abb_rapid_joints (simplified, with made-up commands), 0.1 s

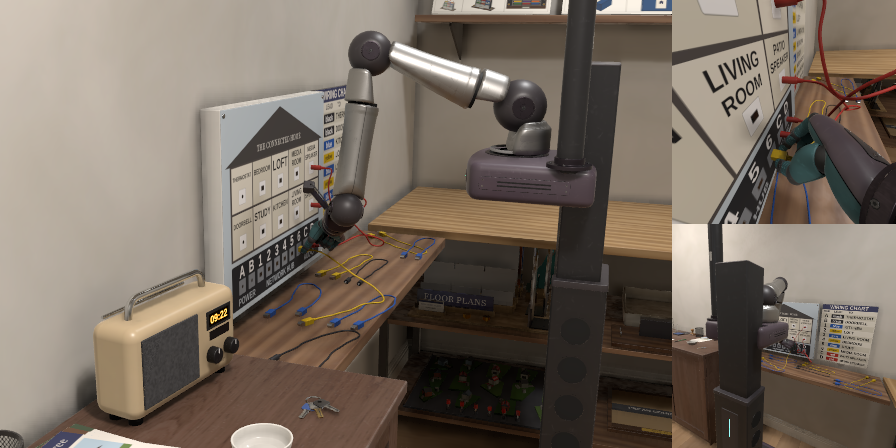R joints -14 72 10 100 74 -63 40, 559 23 111, 66 -7 -75, -2 -100 8, 1, tips 13 36 124, 16 59 126, 7 45 63, -11 43 56, -22 42 51. Torso joints 865. Base. Camera -117 1757 624, 32 -92 -24, -94 -33 1
MoveAbsJ [-14.0,71.9,9.8,100.4,74.1,-63.0,40.3], v10, fine, tool0;
g_MoveTo 1.2;
Set_thumb [12.8,36.0,123.7];
Set_index [15.5,59.2,125.9];
Set_middle [6.7,45.1,62.9];
Set_ring [-10.5,43.3,55.7];
Set_little [-21.8,41.8,51.0];
Set_torso [864.8];
Set_base [0.0,0.0,0.0];

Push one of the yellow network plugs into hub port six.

MoveAbsJ [-14.2,72.0,9.8,100.3,73.5,-63.1,40.8], v50, fine, tool0;
g_MoveTo 0.0;
Set_thumb [18.3,61.3,112.8];
Set_index [21.5,30.9,112.4];
Set_middle [6.6,45.1,62.4];
Set_ring [-9.9,43.2,55.5];
Set_little [-21.2,41.6,51.7];
Set_base [0.1,0.0,0.0];
